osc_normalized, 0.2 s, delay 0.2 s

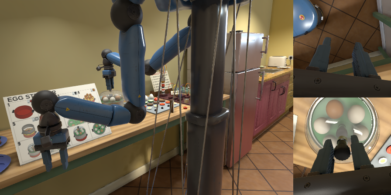R 624 24 209, 0 0 -100, 56 -83 -1, 33. L 121 514 82, 0 1 -100, 50 86 1, 41. Base. Camera -503 612 446, 75 -61 -25, -64 -77 -5

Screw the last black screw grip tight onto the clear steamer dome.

[-0.005, 0.000, -0.002, -0.001, 0.001, 0.340, 0.30, 0.000, 0.000, 0.000, 0.000, 0.000, 0.000, 0.12, 0.000, 0.000, 0.000]
